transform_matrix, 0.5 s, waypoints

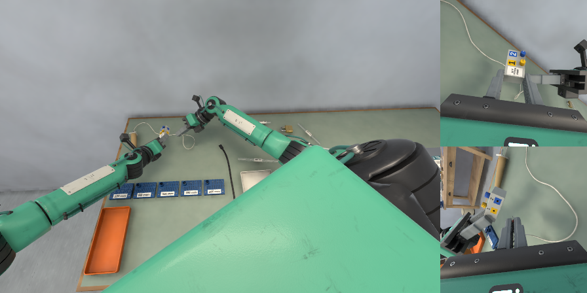R 676 -217 92, 31 74 -60, 25 -67 -70, 3. L 682 -140 104, 58 -71 -41, -44 -69 57, 34. Base. Head -35 54. Camera 117 -44 765, 48 -34 -81, -57 -82 0
right matrix: 0.919 0.249 0.306 0.676 -0.066 -0.667 0.742 -0.217 0.389 -0.702 -0.596 0.092; gripper: 0.003
left matrix: 0.687 -0.442 0.577 0.682 0.151 -0.689 -0.708 -0.140 0.711 0.574 -0.407 0.104; gripper: 0.034
base: 0.000 0.000 0.000
head: -0.610 0.942

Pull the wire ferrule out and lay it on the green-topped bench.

right matrix: 0.745 0.554 0.373 0.676 0.147 -0.681 0.718 -0.223 0.651 -0.479 -0.588 0.067; gripper: 0.000
left matrix: 0.686 -0.442 0.577 0.682 0.152 -0.689 -0.709 -0.140 0.711 0.574 -0.405 0.104; gripper: 0.024
